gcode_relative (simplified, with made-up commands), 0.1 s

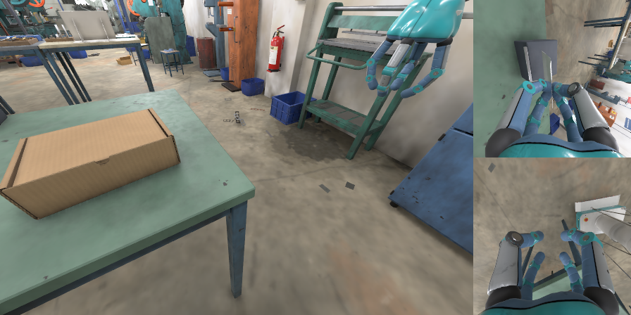R 504 -295 155, 0 -1 -100, -57 82 -1, 39, tips 0 -26 123, 27 0 123, 0 26 123, -26 0 123. L 533 729 190, 62 35 -71, 10 85 51, 0, tips 0 6 123, 8 0 121, 0 -7 122, -7 0 122. Base. Head 0 40. Camera 162 0 267, 77 0 -64, 0 -100 0

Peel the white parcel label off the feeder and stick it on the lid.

T1 G91 G1 X0.0 Y0.0 Z0.0 A0.0 B0.0 C0.0 S39.1
